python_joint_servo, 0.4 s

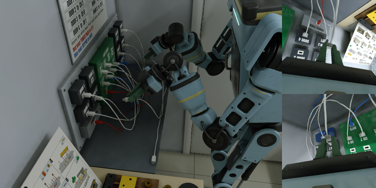R joints 26 1 -26 124 -25 -106 35, 459 -178 1019, 66 -27 -70, 38 93 0, 15. L joints 26 4 -24 127 -25 -103 32, 465 203 1046, 73 29 -62, -36 93 0, 15. Torso joints 517. Base. Camera 264 961 1630, 17 -79 -59, -98 -17 -5
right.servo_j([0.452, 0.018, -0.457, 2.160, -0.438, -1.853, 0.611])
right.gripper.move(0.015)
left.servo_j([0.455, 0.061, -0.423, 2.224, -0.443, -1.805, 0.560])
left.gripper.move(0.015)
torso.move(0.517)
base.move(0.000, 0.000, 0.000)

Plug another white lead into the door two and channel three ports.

right.servo_j([0.581, -0.056, -0.490, 2.098, -0.279, -1.843, 0.455])
right.gripper.move(0.000)
left.servo_j([0.582, 0.031, -0.388, 2.202, -0.202, -1.815, 0.376])
left.gripper.move(0.000)
